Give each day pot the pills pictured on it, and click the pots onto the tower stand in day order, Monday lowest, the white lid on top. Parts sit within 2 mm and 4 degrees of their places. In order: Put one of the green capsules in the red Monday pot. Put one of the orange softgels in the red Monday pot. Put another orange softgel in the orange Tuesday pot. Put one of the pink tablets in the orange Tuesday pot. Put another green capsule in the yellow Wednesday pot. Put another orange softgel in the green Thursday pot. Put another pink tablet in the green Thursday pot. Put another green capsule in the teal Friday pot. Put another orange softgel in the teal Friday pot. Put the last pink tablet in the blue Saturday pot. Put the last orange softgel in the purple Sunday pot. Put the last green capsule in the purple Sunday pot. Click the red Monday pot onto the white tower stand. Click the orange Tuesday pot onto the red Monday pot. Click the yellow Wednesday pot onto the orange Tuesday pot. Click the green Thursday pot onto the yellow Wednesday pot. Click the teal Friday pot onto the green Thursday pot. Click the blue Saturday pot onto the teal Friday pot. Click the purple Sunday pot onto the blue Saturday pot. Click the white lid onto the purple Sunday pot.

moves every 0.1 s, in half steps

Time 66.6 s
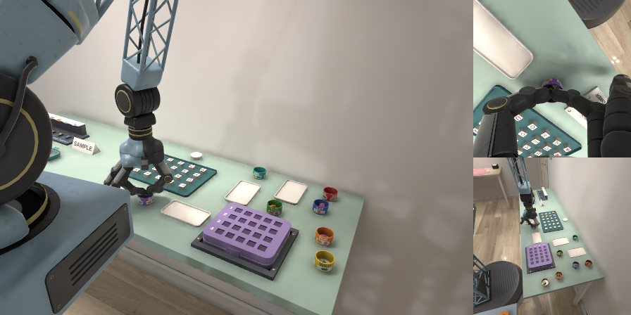C526 R442628448500600500404500471000t500485658i530613667m500508660r470612667e471451413

R500478500t500499500i500501500m500501500
R501456499
R500444500t500498500i500502499m500502500
R500448500t500497500i500505496m500505500r500504497
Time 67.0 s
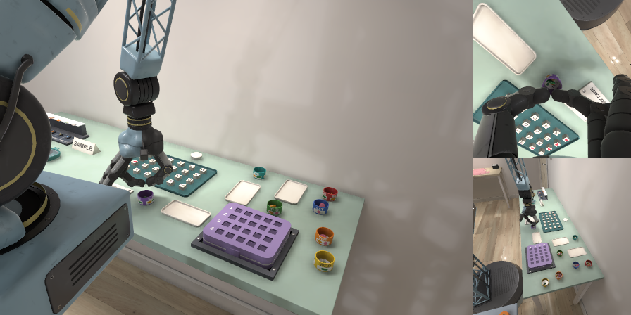C526 R442619448500600500404500471003t500484658i530613667m500510660r470612667e473447408

R499468501t500494500i500508494m500508500r500508494
Rt500491500i500509493m500511500r500510492
R500500500t500490500i500507494m500511500r500508493
Rt500494500i500505496r500505495
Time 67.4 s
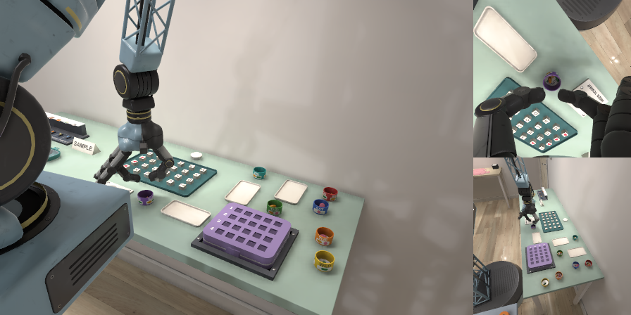C526 R442617448500600500404500471023t500475658i530621660m500521660r470620661e474444405

Rt500498500r500505496
Ri500503497r500503497
Rr500505496
Rt500493508i500496503m500508507
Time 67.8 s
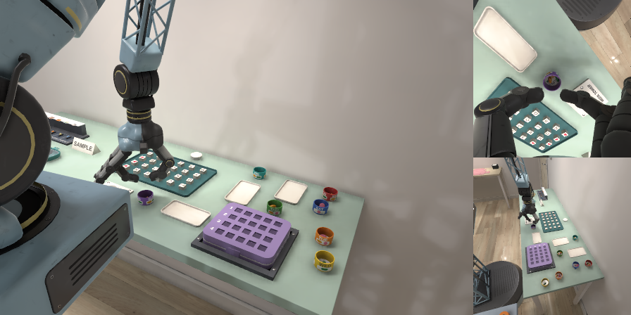C526 R442617448500600500404500471026t500474658i530624658m500524660r470620661e474444405

Rt500475518i500485511m500528518
Rt500451520i500474517m500551519
Rt500445512i500472517m500557510r500503497
Ri500480511
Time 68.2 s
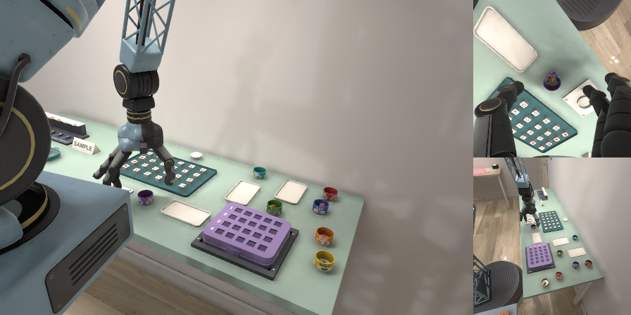C526 R442617448500600500404500471131t500425680i530598675m500579681r470623659e474444405

Rt500475497i500489505m500520497
Rt500488497r500503497
hold
R500498500t500499499i500498500m500499500r500503498
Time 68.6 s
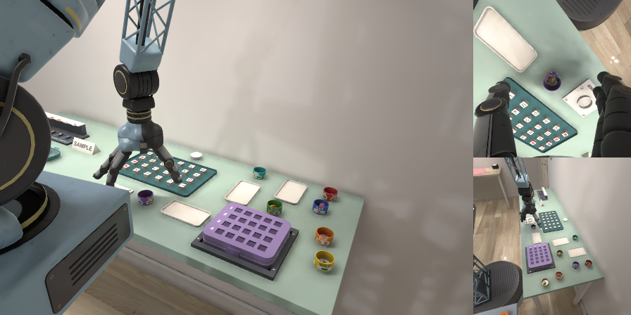C526 R442617448500600500404500471152t500408676i530590678m500590678r470622659e474444405

R504494501t500504499i500495500m500495500
R513490501500502500500t500508500i500492500m500492500
R540480506500506500500t500510499i500490500m500490499
R569470510500510500500t500510499i500490499m500490499
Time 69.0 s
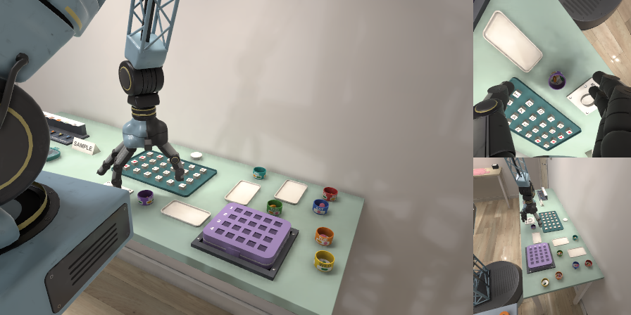C526 R447614449500600500403500474139t500418676i530580678m500580678r470624657e477443402

R602462514500514500500t500509499i500489499m500490499
R622462517500518500500t500507500i500489500m500490500
R633466520500520500500t500506500i500489500m500489500
R637474521500522500500t500506500i500489500m500489500e572510448
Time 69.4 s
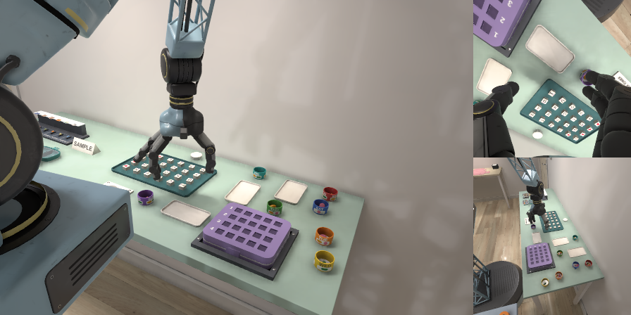C526 R468607452500600500401500484121t500425676i530568678m500569678r470625657e490442390

R637486521500522500500t500507500i500489500m500488500e571518458
R639494523500522500500t500508499i500489500m500489500
R637500521500520500500t500508499i500489500m500488500
R637500521501520499500t500509500i500488500m500488500
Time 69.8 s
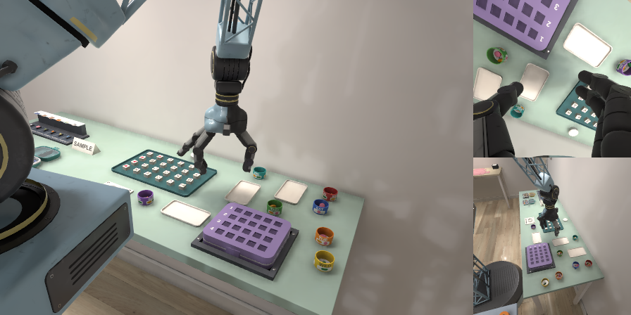C526 R500605457499600500400499501096t500435676i530554678m500553678r470625657e504446383

R637502521500520497500t500509500i500488500m500488500
R639502523500522497500t500510500i500495500m500495500
R637508521501522499500t500510500i500495500m500496500
R639514520501522499500t500510500m500498500e554554492
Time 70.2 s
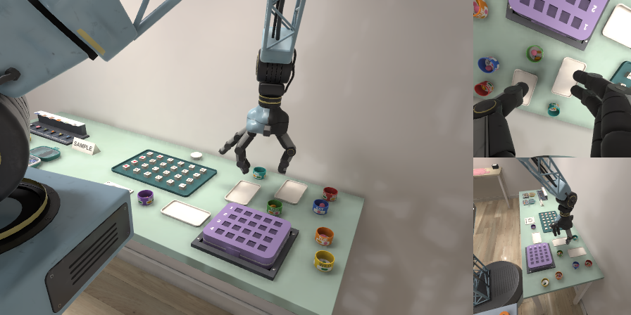C526 R528606461499600500401499516078t500445676i530545678m500545678r470625657e515454380

R637524521501520499500t500510500e555564499
R637534524500520497500t500503500i500497500m500496500r500499501e552572507
R637542524500520497500t500514498i500488498m500487498r500495504e549578513
R636546523501520499500t500502500i500500501m500499500r500501500
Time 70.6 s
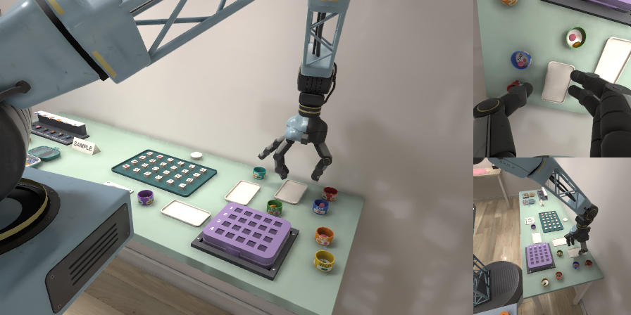C526 R553612466499600499404500529066t500452676i530541677m500541678r470623658e526469380

R630544520501520499500t500503500m500503500
R622536520500520497500i500506501
R590524517500514497500
R558514513501508496500
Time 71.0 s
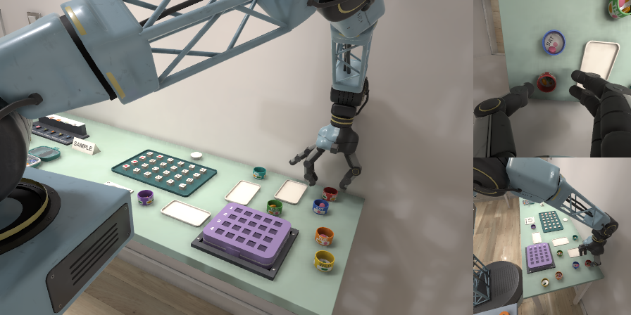C526 R578620469499600499409499542065t500455676i530543678m500543678r470625657e534486383

R528506506503504497500
hold
hold
hold
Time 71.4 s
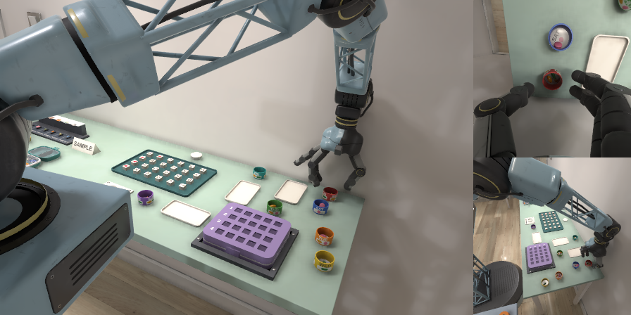C526 R581620470500600500410500543065t500455676i530543678m500543678r470625657e534488384

hold
R499514501t500501500i500499500m500499500
R499530501t500505500i500495500m500496500
R499542501t500508500i500492500m500492500
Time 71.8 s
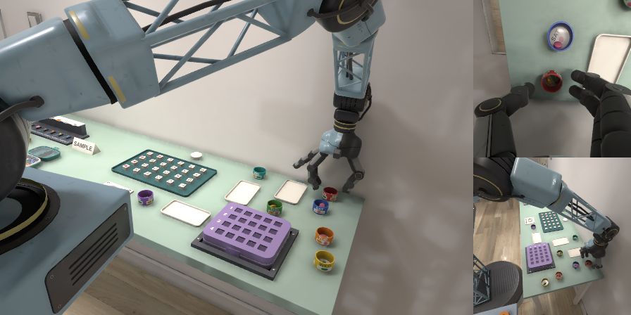C526 R581623470500600500410500543064t500456676i530542678m500542678r470625657e535490385

R500540500t500511500i500489500m500489500
R501528499t500512500i500488500m500488500
R500516500t500512500i500488500m500489500
R500508500t500512500i500488500m500489500
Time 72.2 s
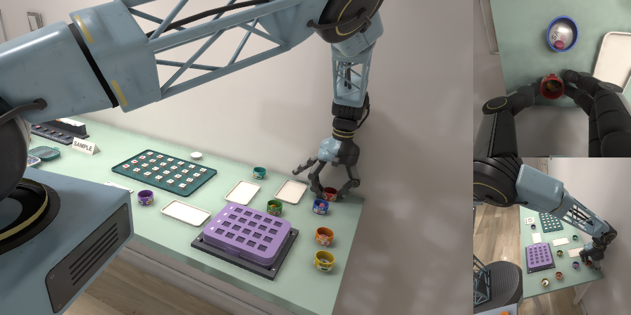C526 R581629470500600500410500543040t500467676i530529678m500531678r470625657e535494386

Rt500499500i500488500m500501500
Rt500506498i500496499m500495499r500499501
Rt500520493i500489495m500483495r500494505
Rt500534485i500481490m500472490r500493506
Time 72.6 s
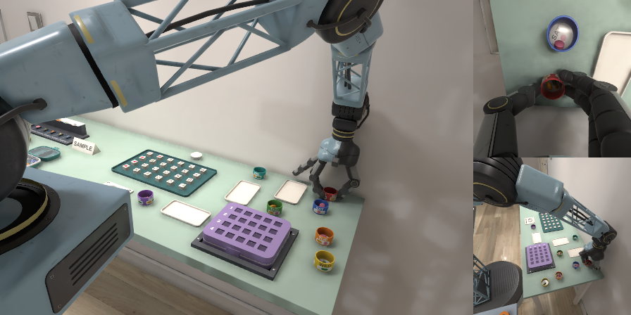C526 R581629470500600500410500543038t500470675i530519677m500531678r470622659e535494386

Rt500537483i500477489m500468488r500493506
R499500499t500536484m500467488r500492506
R499496499r500492506
R494490500t500533486i500480492m500468488r500492506
